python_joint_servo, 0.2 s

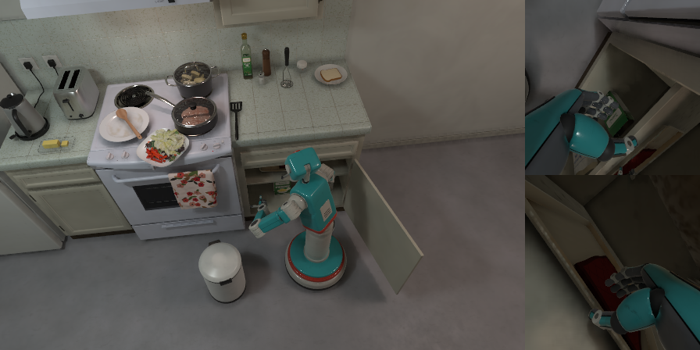R joints 26 36 -32 100 151 70 -95, 426 -252 444, 35 -27 -90, 71 -56 44, 30, tips 10 10 82, 14 50 83, 2 50 83, -8 50 80, -18 52 72. L joints 61 42 -89 96 -10 -18 -113, 417 35 442, 71 -71 3, -2 3 100, 37, tips 10 -8 82, 14 -54 83, 2 -55 82, -8 -55 80, -18 -56 72. Torso joints 8. Camera -499 966 2346, 42 -45 -79, -77 -64 -5
right.servo_j([0.447, 0.632, -0.558, 1.741, 2.628, 1.214, -1.651])
right.gripper.move(0.030)
right.move_thumb(0.010, 0.010, 0.082)
right.move_index(0.014, 0.050, 0.083)
right.move_middle(0.002, 0.050, 0.083)
right.move_ring(-0.008, 0.050, 0.080)
right.move_little(-0.018, 0.052, 0.072)
left.servo_j([1.058, 0.732, -1.560, 1.671, -0.166, -0.321, -1.973])
left.gripper.move(0.037)
left.move_thumb(0.010, -0.008, 0.082)
left.move_index(0.014, -0.054, 0.083)
left.move_middle(0.002, -0.055, 0.082)
left.move_ring(-0.008, -0.055, 0.080)
left.move_little(-0.018, -0.056, 0.072)
torso.move(0.008)

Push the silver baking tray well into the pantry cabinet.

right.servo_j([0.418, 0.638, -0.572, 1.869, 2.621, 1.320, -1.680])
right.gripper.move(0.029)
right.move_thumb(0.010, 0.011, 0.082)
right.move_index(0.014, 0.049, 0.083)
right.move_middle(0.001, 0.050, 0.082)
left.servo_j([1.057, 0.731, -1.560, 1.669, -0.167, -0.319, -1.973])
left.move_middle(0.002, -0.054, 0.082)
left.move_ring(-0.008, -0.054, 0.080)
